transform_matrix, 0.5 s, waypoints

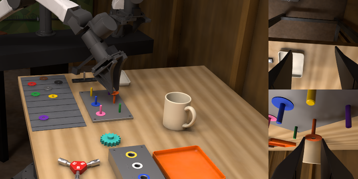R 612 20 876, 64 34 -69, -48 88 -2, 28. L 308 207 963, 0 1 -100, -1 100 1, 75. Camera 1799 -567 1493, -79 44 -42, 46 89 7
right matrix: -0.596 -0.483 0.641 0.612 -0.345 0.875 0.339 0.020 -0.725 -0.019 -0.688 0.876; gripper: 0.028
left matrix: -1.000 -0.007 0.005 0.308 -0.007 1.000 0.006 0.207 -0.005 0.006 -1.000 0.963; gripper: 0.075

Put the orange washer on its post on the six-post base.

right matrix: -0.595 -0.484 0.642 0.614 -0.344 0.875 0.340 0.020 -0.726 -0.019 -0.687 0.868; gripper: 0.025
left matrix: -1.000 -0.008 0.006 0.308 -0.008 1.000 0.006 0.207 -0.006 0.006 -1.000 0.963
